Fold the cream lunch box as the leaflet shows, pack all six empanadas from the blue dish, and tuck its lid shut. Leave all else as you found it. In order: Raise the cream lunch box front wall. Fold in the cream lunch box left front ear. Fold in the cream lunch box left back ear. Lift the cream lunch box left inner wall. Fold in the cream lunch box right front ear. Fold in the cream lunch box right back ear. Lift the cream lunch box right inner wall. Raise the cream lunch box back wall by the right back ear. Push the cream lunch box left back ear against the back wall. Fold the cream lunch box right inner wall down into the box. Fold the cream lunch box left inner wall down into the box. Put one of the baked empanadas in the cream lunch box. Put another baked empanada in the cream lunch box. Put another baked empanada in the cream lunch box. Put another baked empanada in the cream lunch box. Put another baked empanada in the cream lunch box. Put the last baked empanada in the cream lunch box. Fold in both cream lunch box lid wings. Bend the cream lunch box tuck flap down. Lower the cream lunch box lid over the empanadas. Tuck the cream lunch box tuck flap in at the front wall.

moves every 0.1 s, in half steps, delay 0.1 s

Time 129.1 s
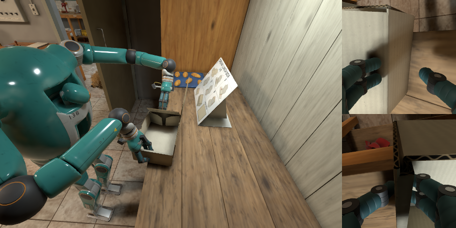C539 R477641350536593498515496599003t500489644i512510645m488509645e420588285 L492625418492590458519543588049t500535645i512469646m488470645e441578493

L489512451555500491500i500494502m500493502
L492522456545500490500i500496501m500493502
L496530469532498492500i500499500m500495501
L497526486520498497500i500501500
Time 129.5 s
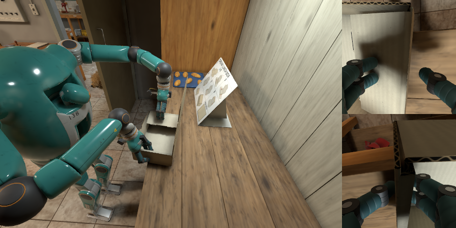C539 R477641350536593499515496599003t500489644i512510645m488509645e420588285 L490629409498599489520511597055t500535645i512464647m488463647e449573478

hold
Rt500520490m500479489 Li500502500m500502500
Lm500503500
L501502501i500503499
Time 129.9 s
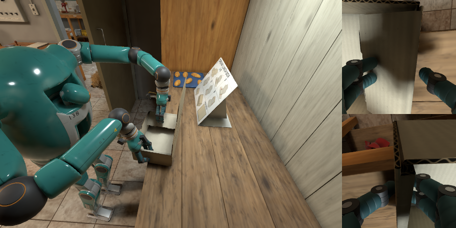C539 R477641350536593498514496599004t500489644i512510645m488509645e420588285 L490630409499600492520508598055t500535645i512464647m488463647e450573476

hold
hold
Lm500502499
R500504503500502500500t500513495i500492497m500487494 L500506500501500499500t500495500i500500501m500501499
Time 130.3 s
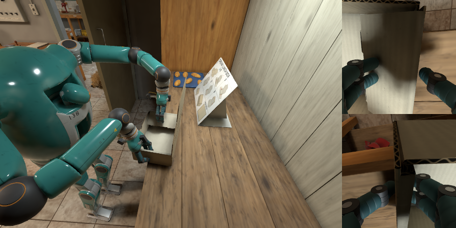C539 R477641350536593499514496599004t500489644i512510645m488509645e420588285 L490630409499600492520508598053t500535645i512466646m488465647e450573476

R500504500494508500500t500502499i500498499m500498499 L500516500501500496500
R500502500492510500500t500499500i500501500m500501500 L500522497503502491500
Rt500498500i500502500m500502500 L501522499503502491500t500495500
R501492499499502501500t500497500i500504500m500503500 L500520500504500490500m500499501
